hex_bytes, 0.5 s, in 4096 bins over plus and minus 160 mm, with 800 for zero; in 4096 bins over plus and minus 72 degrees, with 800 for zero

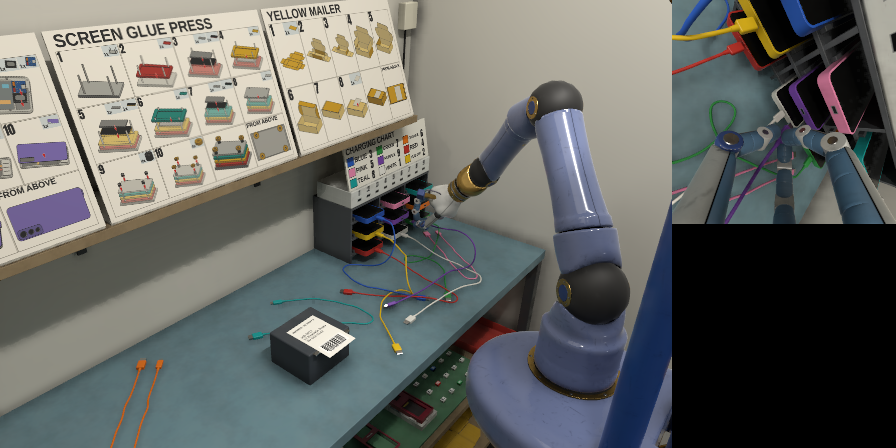R 224 667 1352, -53 73 43, 28 -33 90, 5, tips 0 -13 146, 5 3 141, -11 7 146. Base. Camera 759, 0 45 89, 100 0 0

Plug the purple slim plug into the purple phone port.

7FE80885F800800800FFF8007B682E85083B83079083F841800800800
